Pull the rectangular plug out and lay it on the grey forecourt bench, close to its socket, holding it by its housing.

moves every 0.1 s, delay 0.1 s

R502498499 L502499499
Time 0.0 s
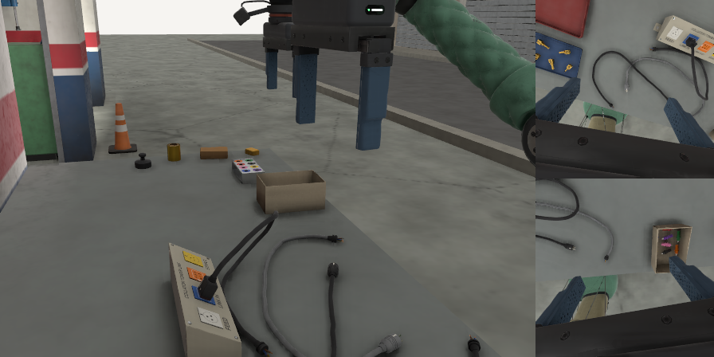C519 R502540485500600500459500591110e587487580 L513532365500600500459500591110e611495287

R500499495
R496501489
R491504477501501498500
R485506465501502497492
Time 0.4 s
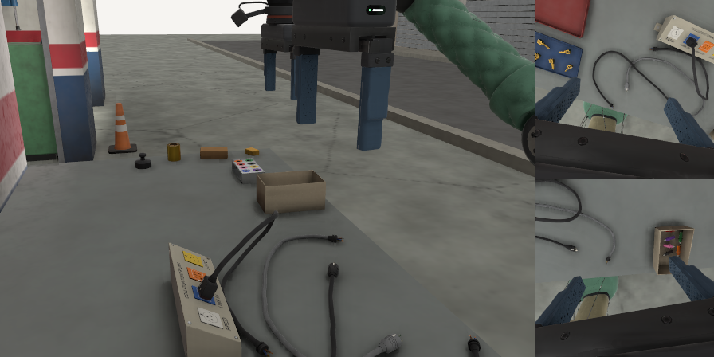C519 R502540483500600500459500591110e585486578 L513532365500600500459500591110e611495286

R481509455501502497500
R480510451501502497490
R480511450501502497500
R479512449501502497490
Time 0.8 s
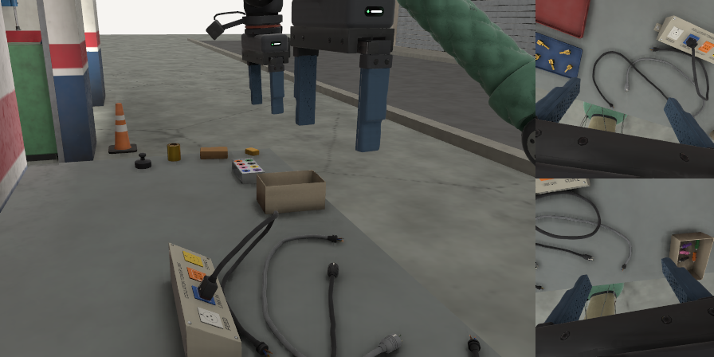C519 R493545464506600502462500592092e574476561 L513532365500600500459500591110e611495287

R479513450501501497500e454501449
R480514449501501497490e447520458
R480516450500502497500e443535464 L501498500
R480518450500502497490e443540464 L501498501
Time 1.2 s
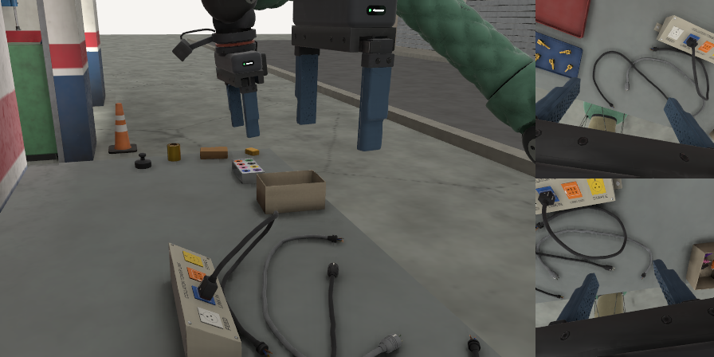C519 R485551443511599505463500593072e558474542 L513532365500600500459500591110e611495287

R481519451501502497500e450533458
R482520452501502497490e460521449
R484522453501502497500e468514445
R486525454501502497492e466524449
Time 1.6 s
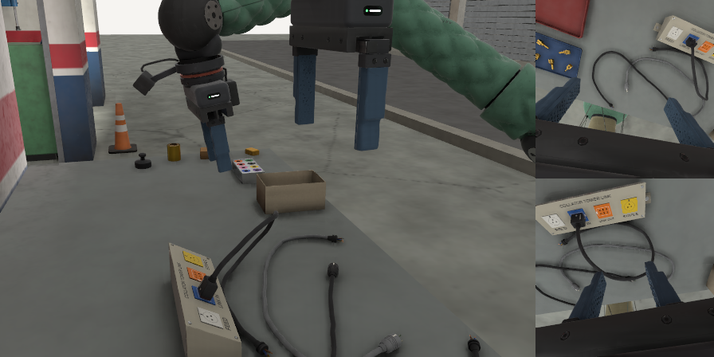C519 R476560423516598506466500594052e540486526 L513532366500600500459500591110e611495287

R487531456501502497500e464533453
R488537461501502497500e469532455
R493540468501502497500e474531461
R500542476501502497500e476537472
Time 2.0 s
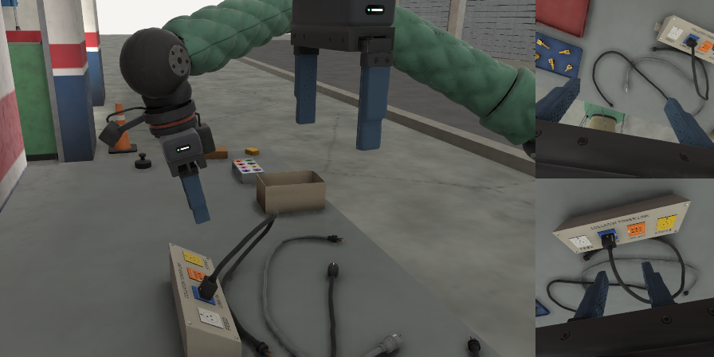C519 R471574405522597508469499595044e529495508 L513532365500600500459500591110e611495287

R504536486500502498500e480535484
R505527494
R504513499
R504506500500500500500
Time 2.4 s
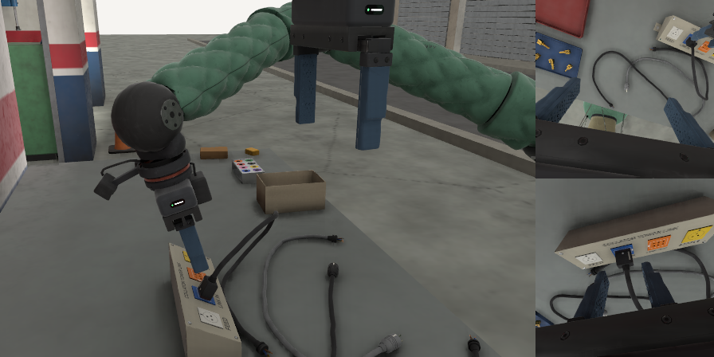C519 R472588400524597508471500596044e523505502 L513532365500600500459500591110e611495287

hold
hold
hold
hold
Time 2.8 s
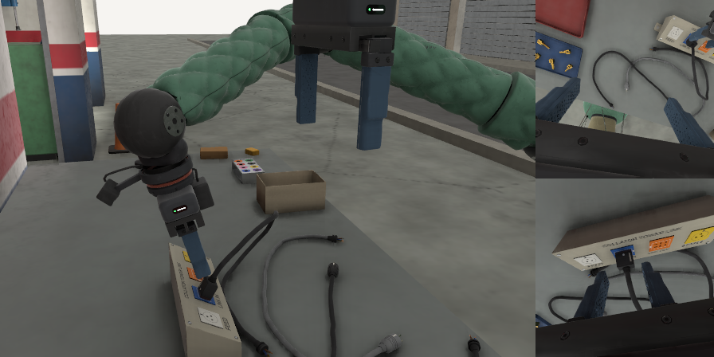C519 R472589400525597508471500596044e523505502 L513532365500600500459500591110e611495287

R501497500
R502496501
hold
R502497500
hold
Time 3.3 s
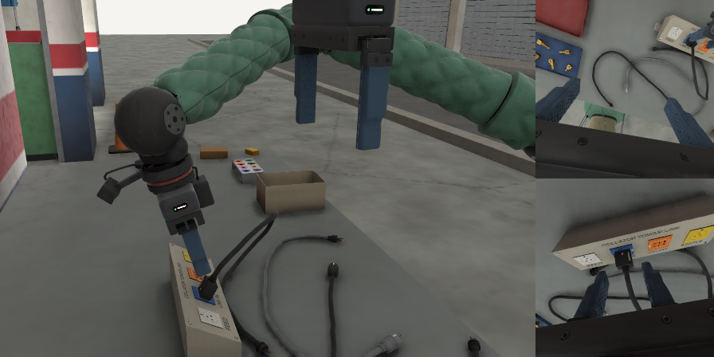C519 R472589400525597508471500596044e523505503 L513532366500600500459500591110e611495287

hold
R502501500
R503505500
R504511501
R505515501
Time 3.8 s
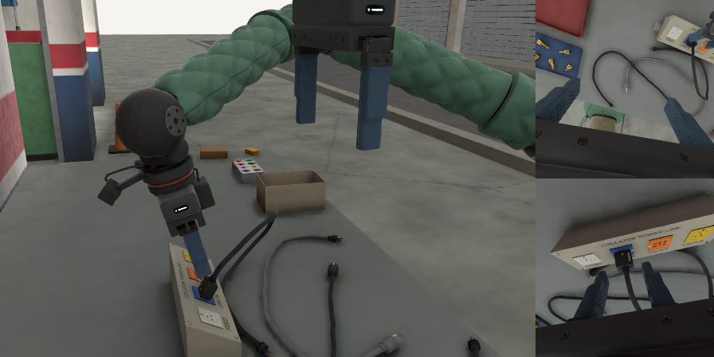C519 R472590400525597508471500596044e523506503 L513532365500600500459500591110e611495287

R505516501
R505514500
R504511500
R504507500
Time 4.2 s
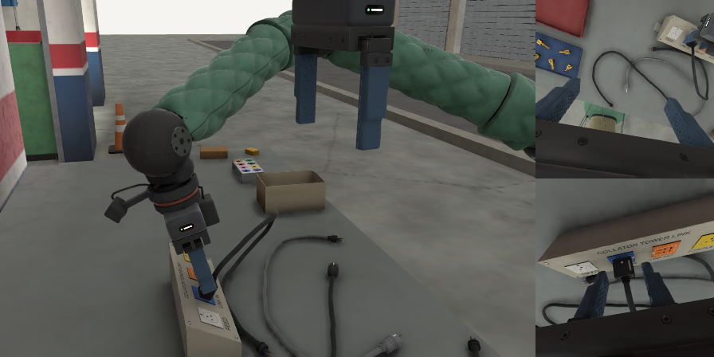C519 R474596401525597508471500596044e522508503 L513532365500600500459500591110e611495287

hold
hold
R501498500500500500460
R501498500500500500460
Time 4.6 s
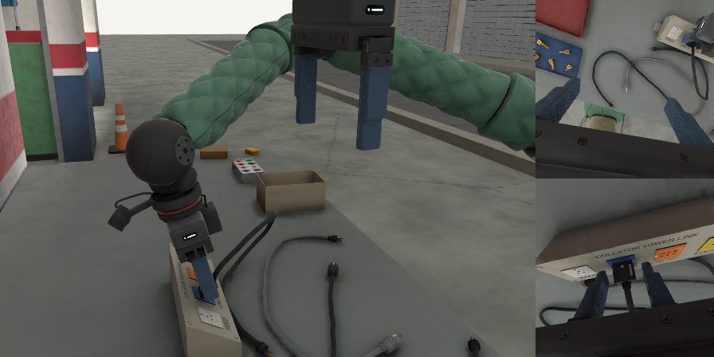C519 R475599401525597508471500596044e522508503 L513532365500600500459500591110e611495287

R501498500500500500460
R501498500500500500470
hold
hold
hold
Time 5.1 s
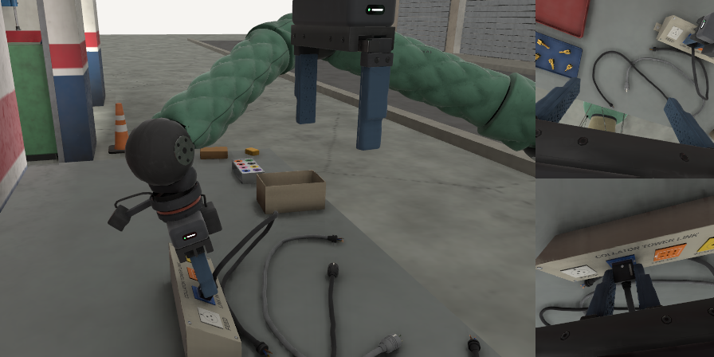C519 R475599401525597508471500596025e522509503 L513532365500600500459500591110e611495287

R501498500
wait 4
R502496500
R504494500
R505491501
R508487502
R510482502
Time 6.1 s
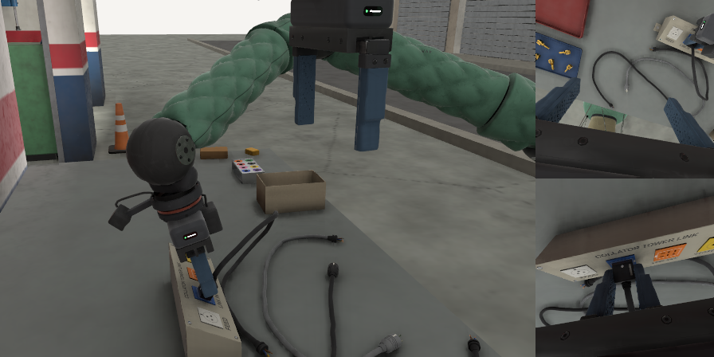C519 R475599401524597507470500596025e522508504 L512532365500600500459500591110e611495287

R512479503
R510481502
R505491501
R501498499
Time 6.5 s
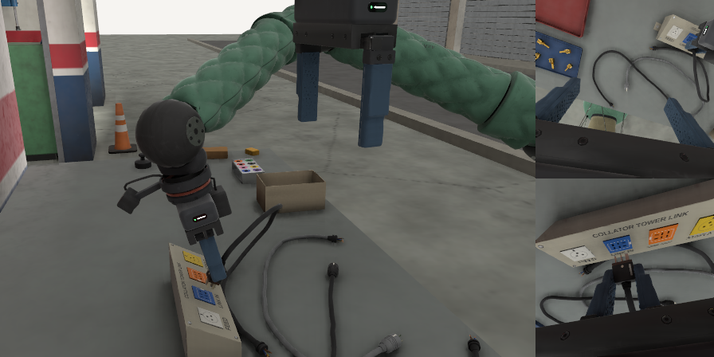C519 R478593402524597507471500596025e524505506 L514531366500600500459500591110e611494287

hold
hold
hold
hold
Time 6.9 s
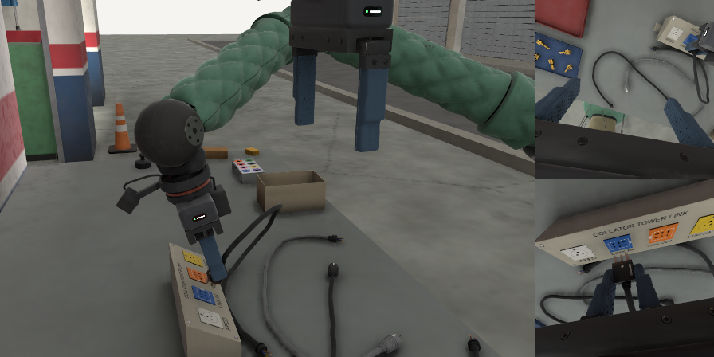C519 R478593402525597508471500596025e524505506 L513532365500600500459500591110e611495287

hold
R501498499
hold
R502498499
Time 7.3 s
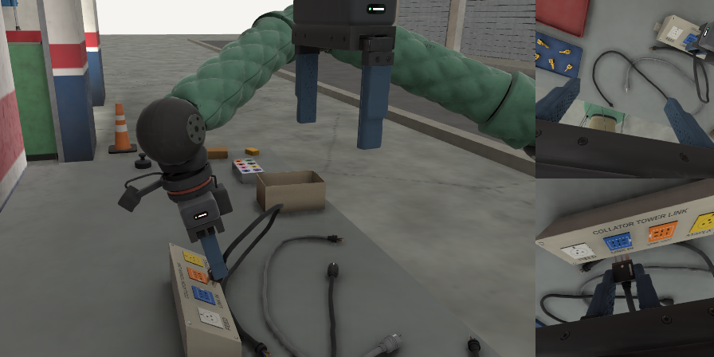C519 R478592402525597508471500596025e524505506 L513532365500600500459500591110e611495287

hold
hold
hold
R504498500499498503500
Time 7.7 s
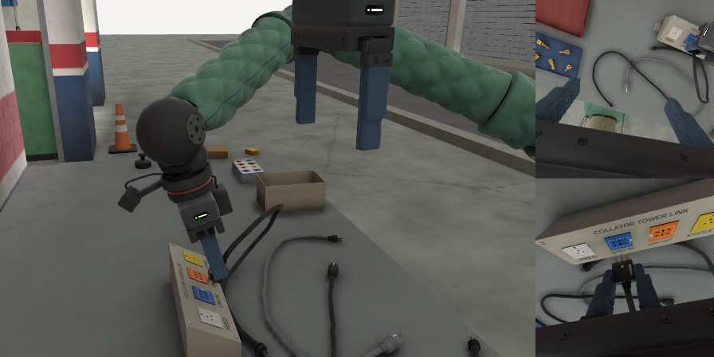C519 R478592402525597508471500596025e524505506 L513532365500600500459500591110e611495287

R508498501499497505500e499504503
R514498503497494509500
R517499504496492513500
R521501503495490516500
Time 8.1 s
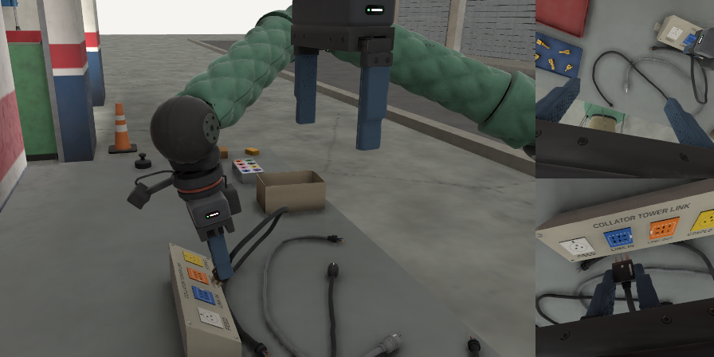C519 R480593402520598507468500595025e525504510 L513532365500600500459500591110e611495287

R522504502495490516500
R522506502494490516500
R521507502494490516500
R521509502495490517500
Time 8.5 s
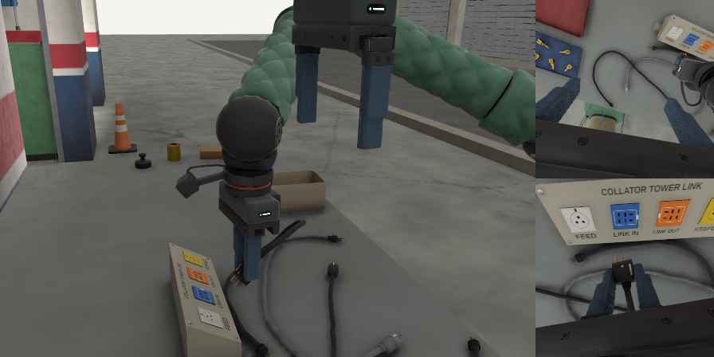C519 R489595404494600499453498588025e530500519 L513532365500600500459500591110e611495287

R520510502495490517500e504502512
R519511501495490517500e502506512
R518513501494490517500
R517515500494490517500
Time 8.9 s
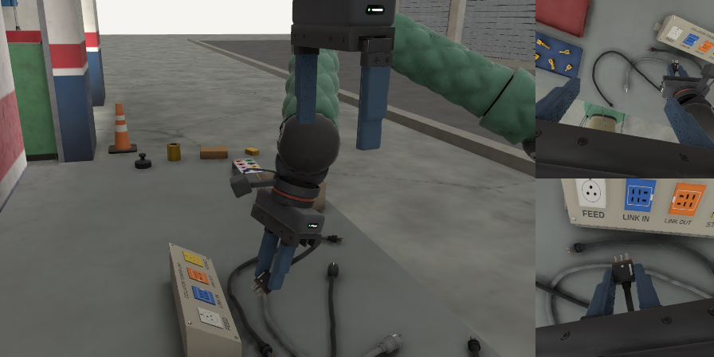C519 R497600405472595489442492581025e533499527 L513532365500600500459500591110e611495287

R515516499495490516500
R512517499496491513500
R508517499496493510500
R504515499
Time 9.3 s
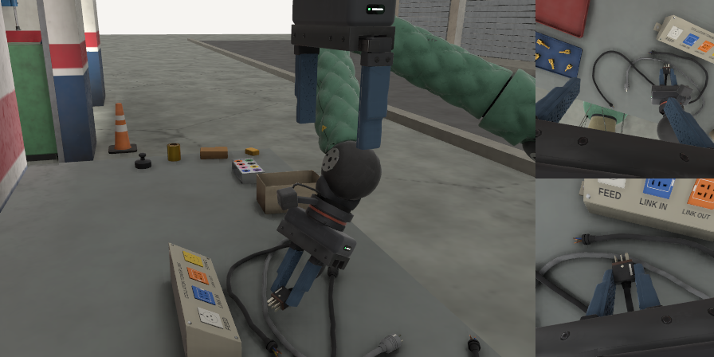C519 R502607405454586476434485573025e533502530 L513532365500600500459500591110e611495287

R501512499499499502500
R500505499
hold
hold
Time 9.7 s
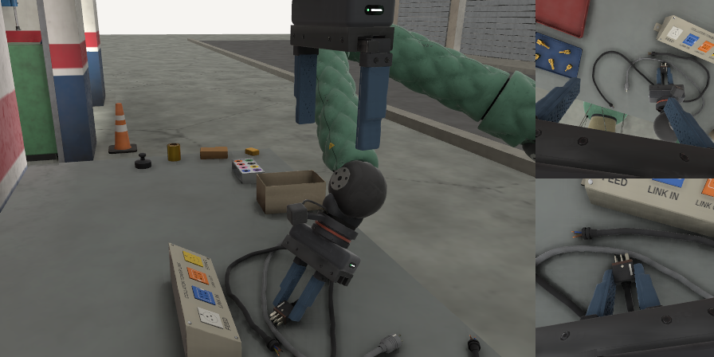C519 R503612405451583473432483572025e531506531 L513532365500600500459500591110e611495287

hold
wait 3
R500499499
hold
hold
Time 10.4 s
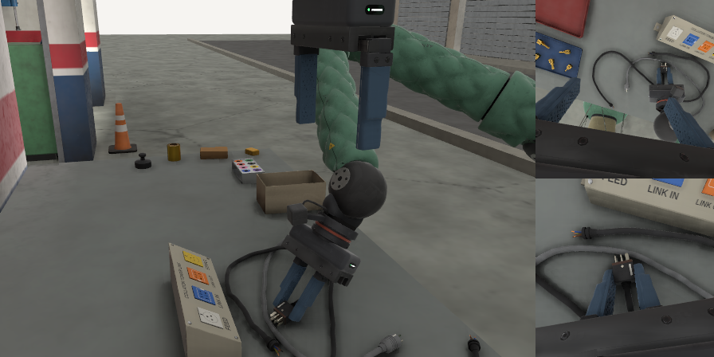C519 R503612405451583473432483572025e531506531 L513532365500600500459500591110e611495287

R501499499
hold
R501499499500500500517
hold
hold
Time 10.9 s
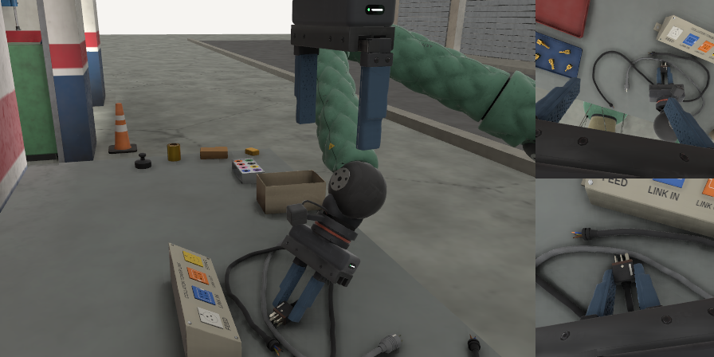C519 R503612405451583473432483572025e531506530 L513532365500600500459500591110e611495287

hold
hold
hold
R503495501
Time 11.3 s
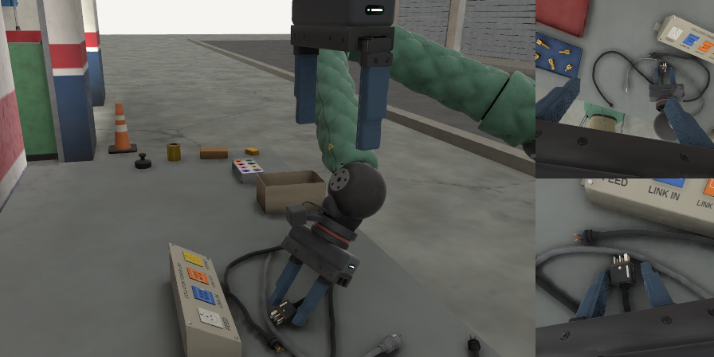C519 R503612405451583473432483572042e531506530 L513532365500600500459500591110e611495287

R506491502
R510483504500500500509e504497505
R515473507e509492510
R519463509500500500537e514487514
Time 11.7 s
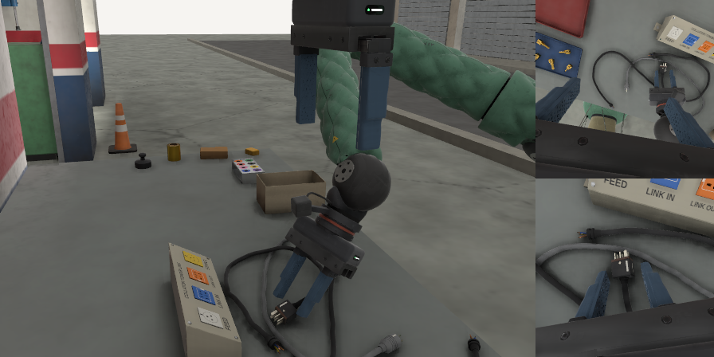C519 R505608406451583473432483572043e532505532 L513532365500600500459500591110e611495287

R521458510e517483516
R521457509501500500530e517484515
R519459508
R514467506500500500510
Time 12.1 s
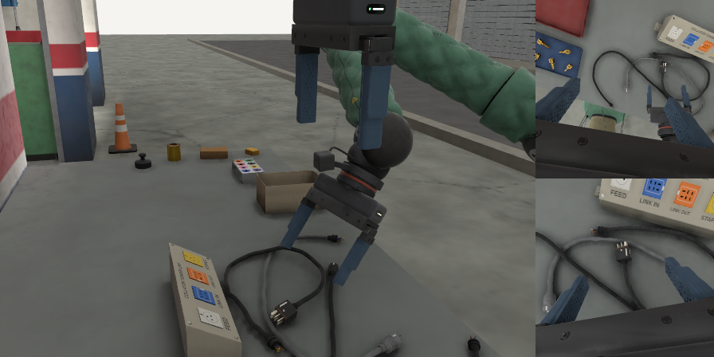C519 R513592410451583473432483572102e540498540 L513532365500600500459500591110e611495287

R510476504 L501499499
R506486502
hold
hold
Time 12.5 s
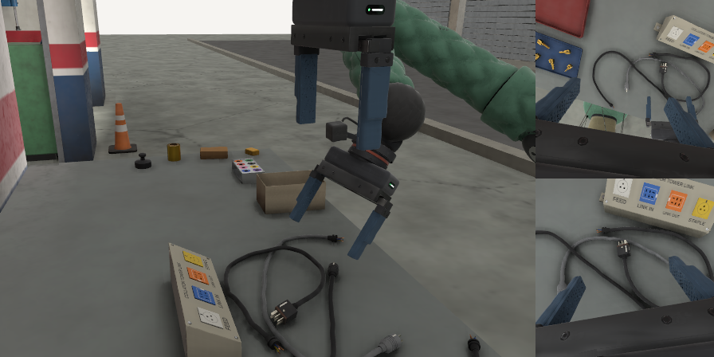C519 R516583412451583473432483572110e545494545 L513532365500600500459500591110e611495287

hold
hold
R502498500
hold
hold
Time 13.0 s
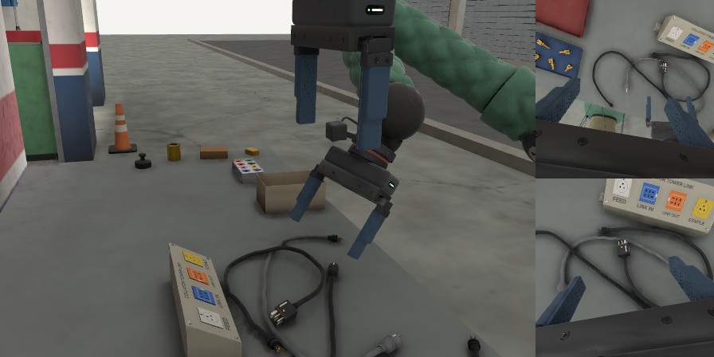C519 R516583412451583473432483572110e545494545 L513532365500600500459500591110e611495287

hold
hold
hold
hold
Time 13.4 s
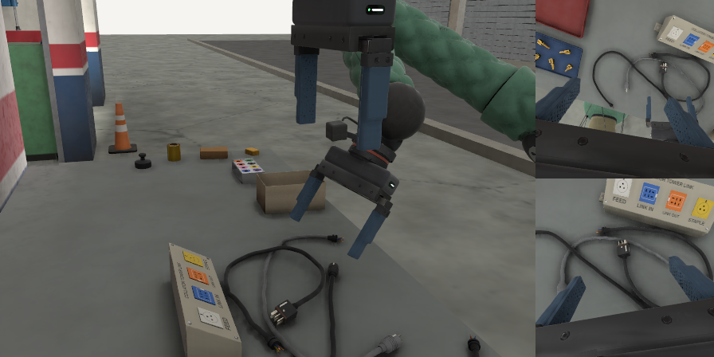C519 R516583412451583473432483572110e546494545 L513532365500600500459500591110e611495287

hold
hold
hold
hold
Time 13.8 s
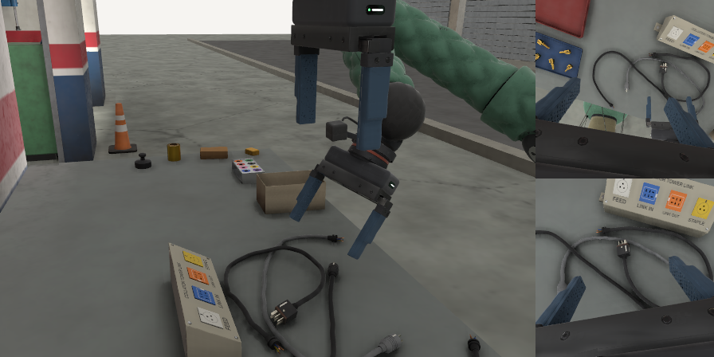C519 R516583412451583473432483572110e545494545 L513532365500600500459500591110e611495287

done
